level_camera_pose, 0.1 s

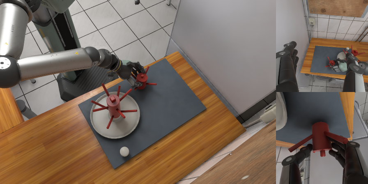R 42 882 502, 68 73 3, -5 0 100, 48, tips 0 -33 144, 23 24 146, 0 32 146, -23 26 145. L 77 533 671, 52 42 -75, -83 1 -56, 126, tips 0 76 145, 23 -74 147, 0 -74 147, -23 -74 147. Base. Camera 1846, 3 90 43, 100 -4 0
R511721376568573503495500600048t500500500i500500500m500500500r500500500 L519633418552542425417501444126t500500500i500500500m500500500r500500500 B500500500

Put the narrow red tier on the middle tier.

R510710375568573503495500600033t500515497i500490498m500490498r500495499
